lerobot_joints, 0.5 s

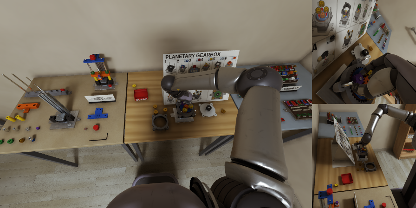R joints 105 30 50 95 83 89 -28, 495 -184 102, 0 0 -100, 1 -100 0, 12, tips 13 22 104, 13 58 105, 5 36 61, -8 34 54. Torso joints 808. Base. Camera 122 -6 669, 55 -4 -83, -7 -100 0
{"j1.pos": 105.5, "j2.pos": 29.8, "j3.pos": 49.8, "j4.pos": 95.1, "j5.pos": 82.7, "j6.pos": 89.4, "j7.pos": -27.8, "grip.pos": 15, "thumb_x.pos": 12.8, "thumb_y.pos": 22.5, "thumb_z.pos": 104.4, "index_x.pos": 12.7, "index_y.pos": 57.6, "index_z.pos": 105.0, "middle_x.pos": 5.2, "middle_y.pos": 36.3, "middle_z.pos": 61.0, "ring_x.pos": -8.4, "ring_y.pos": 33.8, "ring_z.pos": 54.3, "t1.pos": 808.4, "forward.pos": 0.0, "left.pos": 0.0, "turn_left.pos": 0.0}

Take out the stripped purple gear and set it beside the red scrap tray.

{"j1.pos": 109.3, "j2.pos": 31.0, "j3.pos": 50.8, "j4.pos": 97.0, "j5.pos": 84.8, "j6.pos": 92.0, "j7.pos": -29.3, "grip.pos": 0, "thumb_x.pos": 12.8, "thumb_y.pos": 27.2, "thumb_z.pos": 103.8, "index_x.pos": 12.9, "index_y.pos": 52.8, "index_z.pos": 104.4, "middle_x.pos": 5.2, "middle_y.pos": 36.3, "middle_z.pos": 58.0, "ring_x.pos": -8.3, "ring_y.pos": 34.8, "ring_z.pos": 50.9, "t1.pos": 808.4, "forward.pos": 0.0, "left.pos": 0.0, "turn_left.pos": 0.0}
